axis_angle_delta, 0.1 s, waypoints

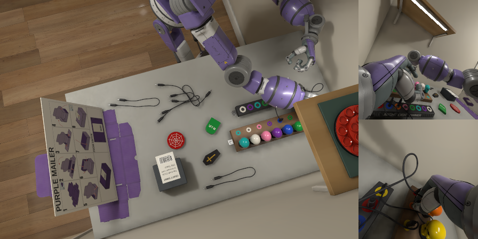R 677 -91 53, 10 0 -100, 71 70 7, 0, tips 16 36 124, 18 55 126, 7 45 62, -10 43 56. L 475 -55 189, -36 -88 -31, -80 46 -38, 10, tips 17 -29 106, 17 -66 107, 6 -43 74, -10 -40 66. Base. Camera 349 -693 1181, -12 20 -97, 83 56 1

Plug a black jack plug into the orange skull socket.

right position: 0.0 -0.1 -0.6; rotation: -0.60 0.80 0.09 0.2; gripper: 0.0; thumb: 0.4 2.3 -0.9; index: 0.3 -2.2 -1.0; middle: 0.0 -0.1 0.1; ring: 0.0 -0.1 0.0
left position: 0.0 0.0 0.0; gripper: 1.0; thumb: 0.0 0.1 0.0; index: 0.0 0.0 0.0; middle: 0.0 0.0 0.0; ring: 0.0 0.0 -0.1
base: 0.0 0.1 0.0
